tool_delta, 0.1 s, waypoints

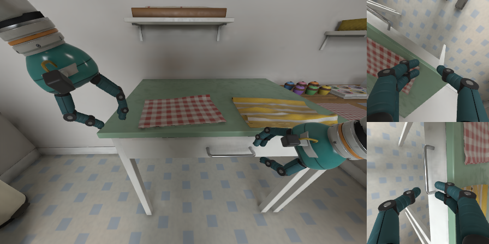R 222 263 229, -29 79 54, -1 -57 82, 28, tips 0 -23 145, 12 22 146, -12 22 146. L -174 156 240, 20 96 20, -84 27 -46, 35, tips 0 27 146, 12 -25 147, -12 -25 147. Base. Head 0 35. Camera 1061, 0 58 81, 100 0 0

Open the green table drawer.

R494494529492504498499t500500500i500500499m500499499 L497490506498500517501t500499500i500500500m500500500 B501500500 E500498
